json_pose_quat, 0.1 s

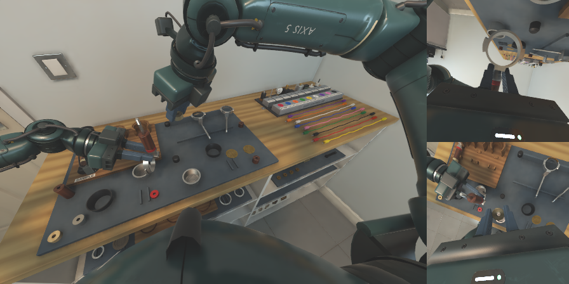R 408 33 274, 35 35 -87, 73 -68 2, 25. L 401 131 151, 0 -90 -43, 100 0 1, 20. Base. Camera 111 -12 458, 71 -10 -70, -14 -99 0
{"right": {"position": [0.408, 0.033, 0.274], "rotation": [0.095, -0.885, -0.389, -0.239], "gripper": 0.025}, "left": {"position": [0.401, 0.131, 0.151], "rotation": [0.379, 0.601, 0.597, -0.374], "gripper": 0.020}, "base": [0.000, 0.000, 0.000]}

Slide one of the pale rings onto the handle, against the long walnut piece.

{"right": {"position": [0.392, 0.074, 0.295], "rotation": [0.108, -0.861, -0.438, -0.233], "gripper": 0.000}, "left": {"position": [0.401, 0.132, 0.152], "rotation": [0.380, 0.600, 0.596, -0.374], "gripper": 0.000}}
